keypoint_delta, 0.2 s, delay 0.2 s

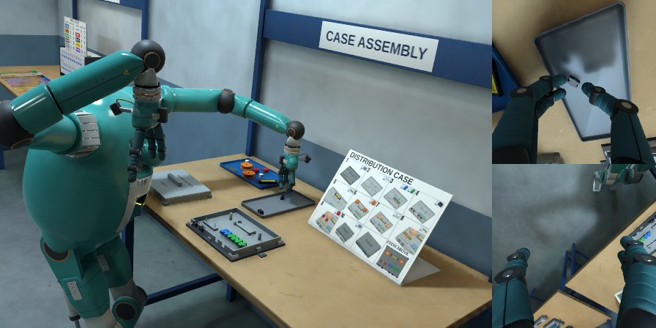R -186 399 1032, 1 100 0, 19 0 98, 126, tips 0 -75 146, 12 74 147, -12 74 147. L 225 725 1757, -1 100 5, 27 5 -96, 22, tips 0 20 146, 12 -19 146, -12 -19 147. Base. Camera 780, 3 34 94, 100 -9 0

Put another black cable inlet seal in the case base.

R500500500i500500500m500500500 L497501503523498504474500481t500501500i500500500m500501500 B500500500
